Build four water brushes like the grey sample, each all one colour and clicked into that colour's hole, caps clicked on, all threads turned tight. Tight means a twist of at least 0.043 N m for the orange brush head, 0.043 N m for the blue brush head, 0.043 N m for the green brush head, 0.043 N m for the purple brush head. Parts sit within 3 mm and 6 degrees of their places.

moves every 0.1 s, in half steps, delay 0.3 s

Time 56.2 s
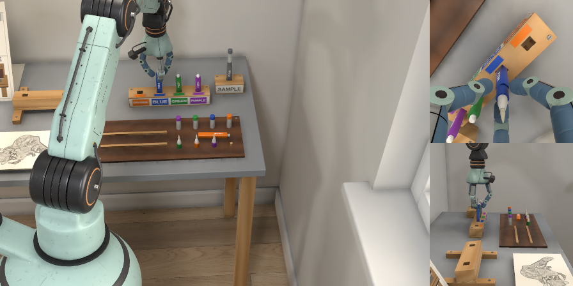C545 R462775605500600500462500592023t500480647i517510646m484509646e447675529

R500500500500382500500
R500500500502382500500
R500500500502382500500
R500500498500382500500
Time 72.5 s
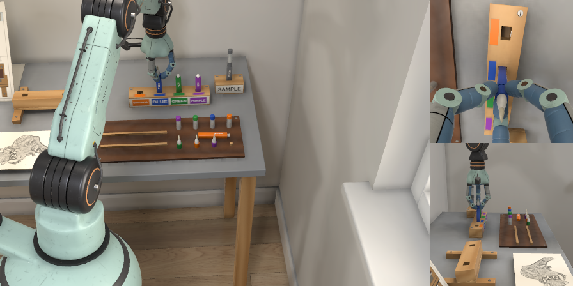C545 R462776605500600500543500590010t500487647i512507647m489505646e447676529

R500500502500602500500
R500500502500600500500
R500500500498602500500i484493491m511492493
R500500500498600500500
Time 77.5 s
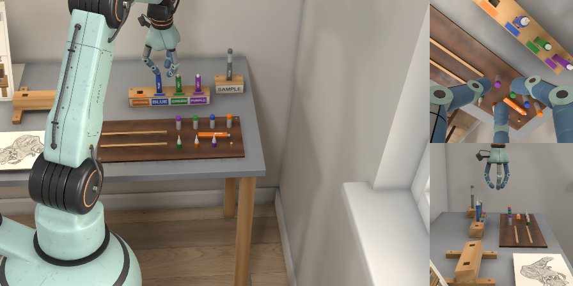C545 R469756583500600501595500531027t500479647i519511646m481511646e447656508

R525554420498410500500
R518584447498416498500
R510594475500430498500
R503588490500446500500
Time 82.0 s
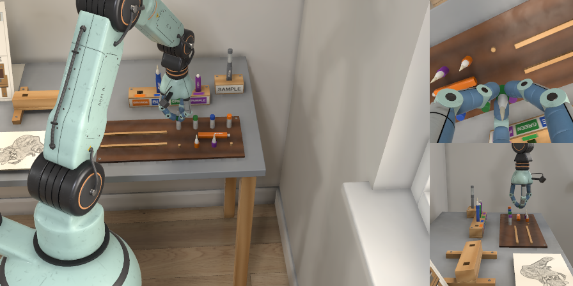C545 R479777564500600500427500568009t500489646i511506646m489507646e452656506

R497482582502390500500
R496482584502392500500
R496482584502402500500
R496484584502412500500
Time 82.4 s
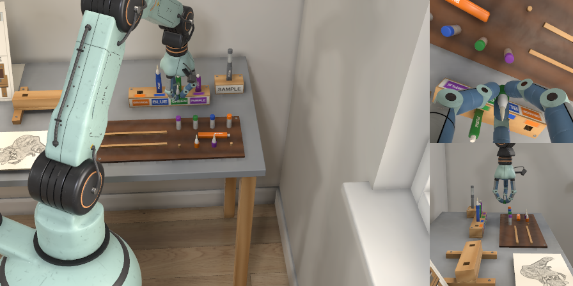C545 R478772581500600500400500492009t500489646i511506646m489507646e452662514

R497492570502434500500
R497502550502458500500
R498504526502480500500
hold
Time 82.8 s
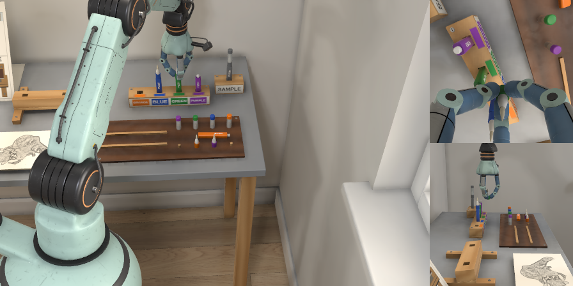C545 R477768600500600500433500426009t500489646i511506646m489507646e453672524

hold
hold
R502510500t500514492i482491489m518490488
R502520502t500519489i477488484m524486483
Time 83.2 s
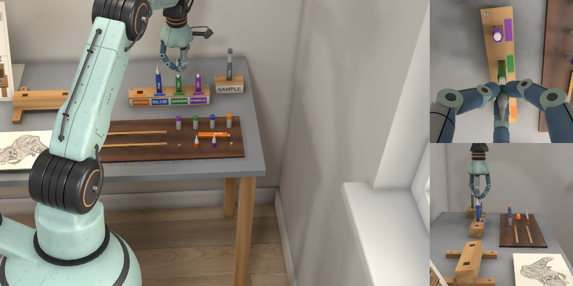C545 R476768606500600500449500414009t500489646i511506646m489507646e453677528

R502522502t500519488i476487483m524486482
R500518500
R500512500
R500508500
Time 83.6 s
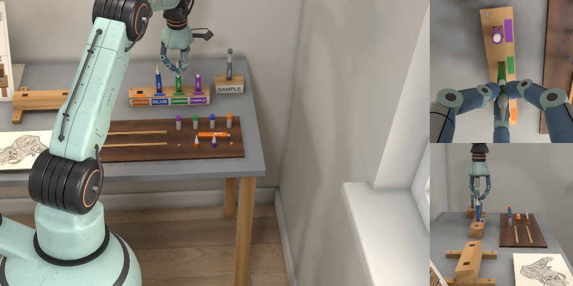C545 R477771607500600500448500414008t500490646i511506646m489507646e453678529

R500508500
R500508500
R500506500
R502508500
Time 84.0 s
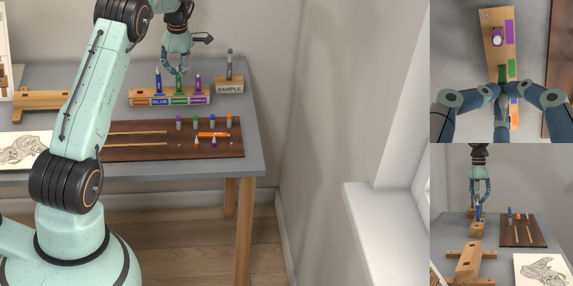C545 R477774607500600500448500414008t500490645i511506646m489507646e453679529

R502510500
R502512500
R502518500
R500522500
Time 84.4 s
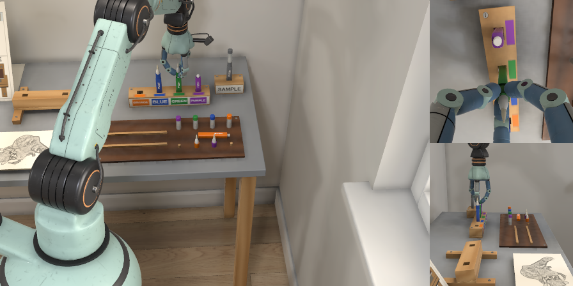C545 R477774607500600501448501414008t500490645i511506646m489507645e453680530

R500520500
R500522500
hold
hold
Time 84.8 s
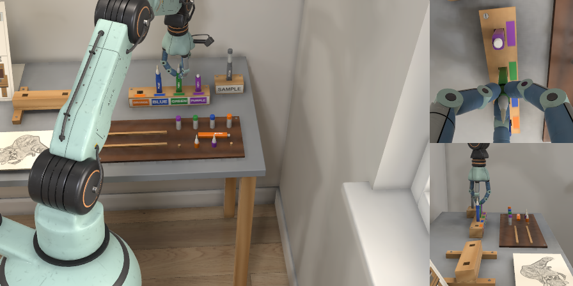C545 R477775607500600501448501414008t500490645i511506645m489507645e454680530

R500508498
R500500498498508500500
R500500500498548500500
R500500500500592500500
R500500500500614500500
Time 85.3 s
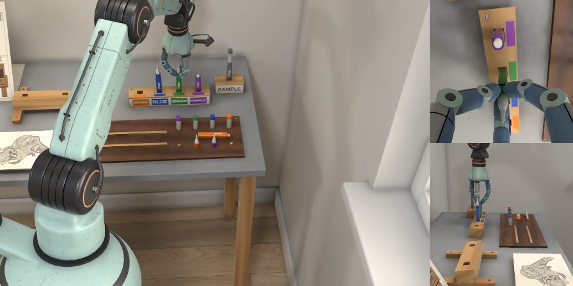C545 R477775607500600501448501415008t500490645i511506645m489507645e454680530

R500502500498620500500
R498502500498618500500
R498500500500618500500i474490483m522483483
R500502500500618500500
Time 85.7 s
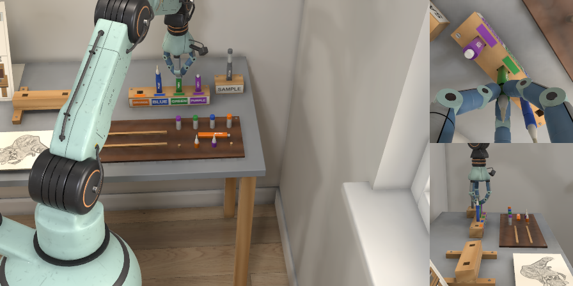C545 R477775607500600500405500467008t500490645i512504645m490508645e454680530

R500502500500618500500
R500502502500618500500
R500502502500620500500
R500502500500618500500i474491483m522482483
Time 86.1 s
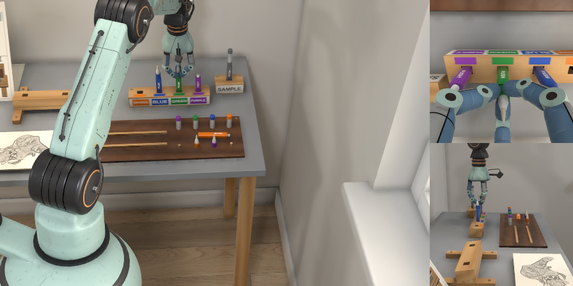C545 R477775607500600500415500553008t500490645i512504645m490508645e453680530

R500502500500618500500
R500502500500620502500
R502502500500618502500
R502502500498618500500
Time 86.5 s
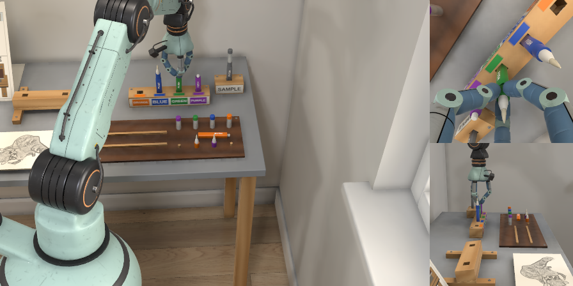C545 R477775607501600500488500599008t500490645i511505645m489508645e453680530

R500502500498616500500
R500502500500618500500
R502502500500618500500
R502502500500620500500i474491483m523481482
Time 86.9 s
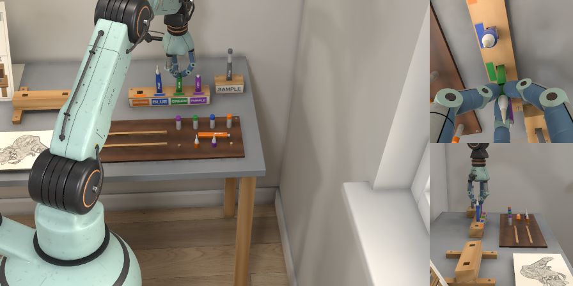C545 R477775607500600499570500572008t500490645i511505645m489507645e453680530

R500502500500618500500
R500502500500618500500
R500502500498618500500
R500502500498618500500
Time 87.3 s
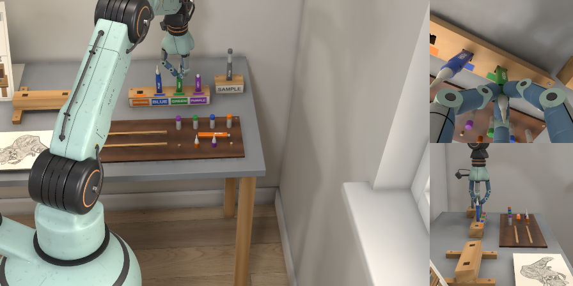C545 R477775607500600500600500490008t500490645i511505645m488507645e454680530

R498502500500618500500i477489484m525485482
R498502498500616500500i480485484m527489482
R500500498498608500500t500517490i485480485m529496482
R498498500498570500500t500514491i488477486m529501484
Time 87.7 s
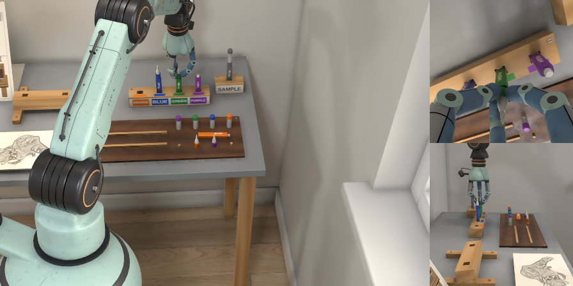C545 R477775607500600500555500416008t500491645i505511644m485499645e454680530

R496496500500526500500t500512493i489474486m520503490
hold
Rt500512493i489476486
Rt500509495i488486490m514499493
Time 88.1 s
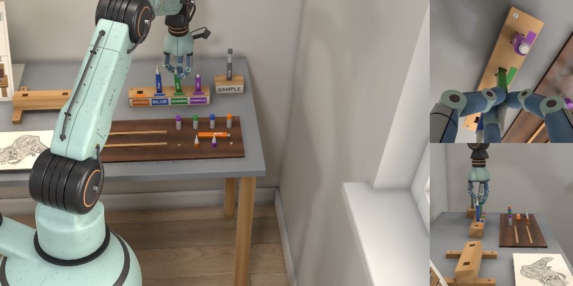C545 R477776607500600500494500400003t500497642i501513643m492490639e454680530

Rt500501499i497501499m504501499
Rt500488502i508508503m493510504
R494496498t500487503i509508503m492512504
R496496498500490500500i508507503
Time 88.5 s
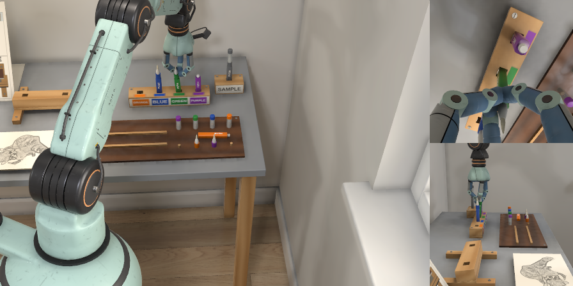C545 R477775607500600500493500400000t500498642i503503642m492489640e454680530

R498498498500448500500
R500500500500404500500m500504502
R500500500500386500500m502505501
R500500500502384500500m502503501
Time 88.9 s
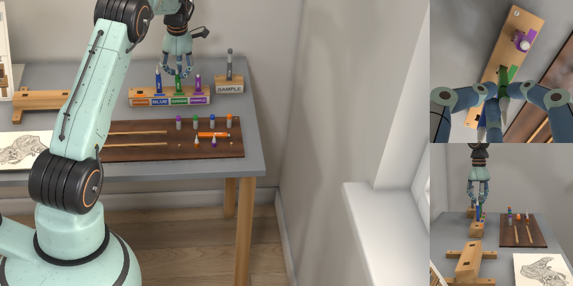C545 R476775606500600500501500400015t500486645i512510645m484498643e453680530

R500500500502382500500m502503500
R502500500500382500500
R502500500500380500500
R500500500500382500500
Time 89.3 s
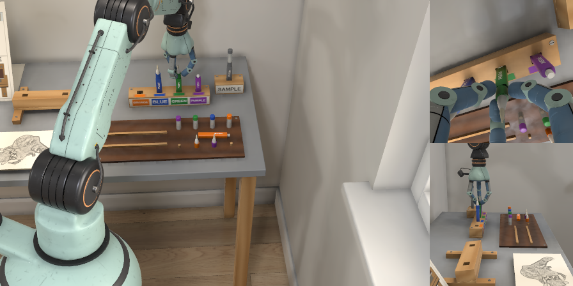C545 R476775606500600500576500435016t500485645i512510645m485503645e453680530

R500500500502382500500
R500500500502380500500
R500500500500380500500m500500499
R500500500500382500500m500499500
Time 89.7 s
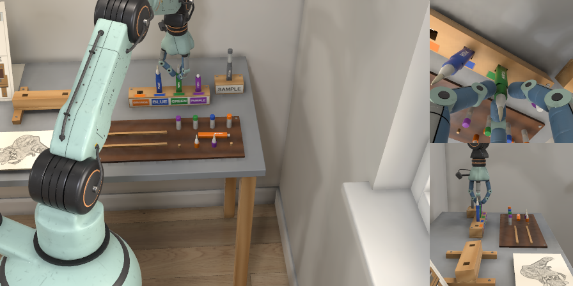C545 R477775606500600500598500518015t500485645i512510645m485504645e453680530

R500500500500382500500
R500500500500382500500
R500500500500382500500
R500500500500382500500
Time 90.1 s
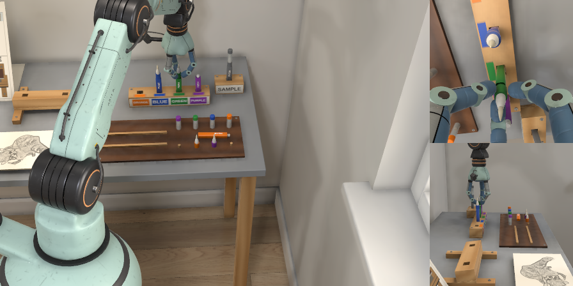C545 R477775606500600500547500588015t500485645i512510645m485504645e453680530

R500500500500382500500t500499501i502500501m499502501
R500500500500380500500t500498501i502499501m499504501
R500502500500380500500i502499501
R500502500500382500500i502499501m499503501
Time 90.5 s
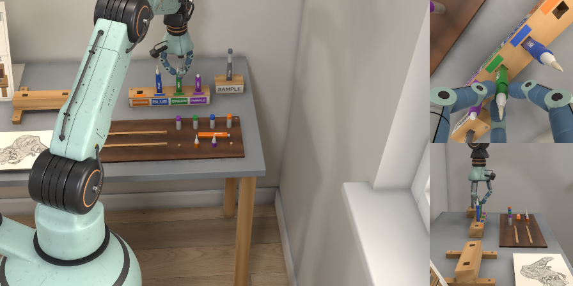C545 R477775606500600500462500592015t500484645i512510645m485503645e453680530

R500500500502382500500t500499500
R500500500502382500500i501500500m499502500
R500500500500382500500t500499500m500502500
R500500500500382500500
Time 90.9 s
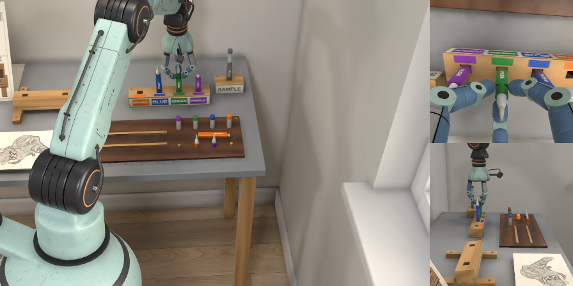C545 R477775606500600500404500527019t500483646i515509647m484507646e453680530

R500500500500382500500
R500500500502390500500
R500500500502430500500
R500500500500476500500
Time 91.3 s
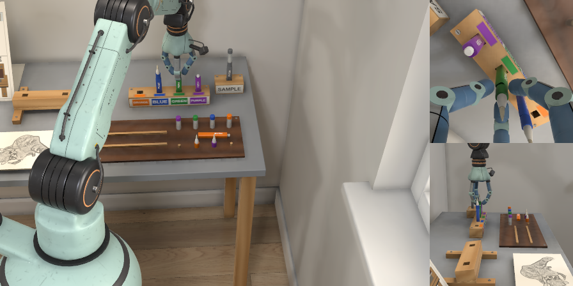C545 R477775606500600500418500443021t500482646i516509647m484509646e453680530

hold
hold
Rt500504500i496497500m503498500
hold
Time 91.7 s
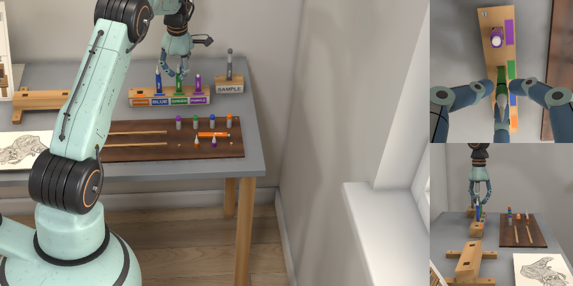C545 R477775606500600500449500414021t500482646i516509647m484509646e453680530

Rt500504500i496497500m503498500
Rt500504500i495497500m504498500
Rt500504500i500500499m503498500
Rt500499500i500500499m501499500
Rt500504498i492496496m505497497
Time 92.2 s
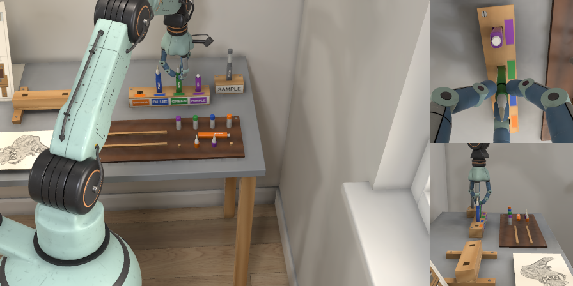C545 R477775606500600500449500414014t500485646i513507647m487508646e453680530

Rt500508496i487492494m510494494
R500500500500526500500t500508496i488493494
R500502500500574500500t500508496i488493494m510494494
R500502500500606500500t500509495i488494493m511494493
R500502500500616500500t500510495i486493492m513493492
